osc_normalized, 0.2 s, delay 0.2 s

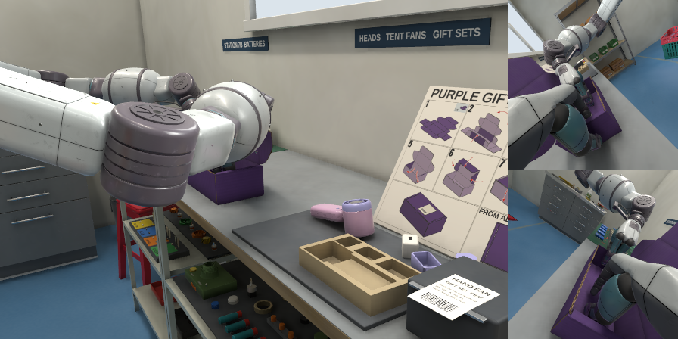R 737 -35 26, 1 10 -99, 2 99 10, 9, tips 23 37 153, 23 79 155, 8 55 93. L 742 108 46, 2 -19 -98, 3 98 -19, 7, tips 22 -36 153, 24 -70 153, 9 -57 76. Base. Camera 283 -1086 368, 44 86 -26, 88 -47 -6

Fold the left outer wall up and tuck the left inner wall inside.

[-0.001, -0.001, 0.034, 0.000, 0.000, 0.000, 0.81, 0.000, 0.000, 0.000, 0.000, 0.000, 0.000, 0.000, 0.000, 0.000, -0.002, 0.004, 0.100, 0.005, 0.003, -0.001, 0.59, 0.000, 0.015, 0.000, -0.004, -0.022, 0.000, -0.002, -0.004, 0.043, 0.000, 0.000, 0.000]
